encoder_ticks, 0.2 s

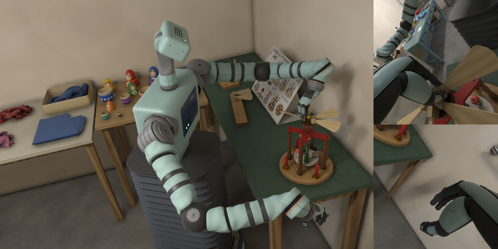R joints 45 51 -29 79 97 -76 -3, 573 -273 943, 0 0 -100, 72 70 0, 35, tips 12 15 104, 18 63 106, 4 63 105. L joints 70 42 -38 66 153 -128 -30, 515 160 1072, -3 -4 -100, 45 89 -5, 2, tips 12 -29 104, 13 -48 105, 6 -38 53. Torso joints 297. Base. Camera 548 -1029 1897, -35 74 -57, 93 32 -16
2559,2624,1717,2952,3149,1187,2018,35,12,15,104,18,63,106,4,63,105,2849,2521,1621,2803,3787,590,1703,2,12,-29,104,13,-48,105,6,-38,53,297,0,0,2048

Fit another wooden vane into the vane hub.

2561,2623,1717,2950,3149,1186,2017,35,13,15,104,18,63,106,4,63,105,2843,2518,1622,2800,3780,592,1697,0,13,-40,101,15,-35,100,6,-38,53,297,0,0,2048
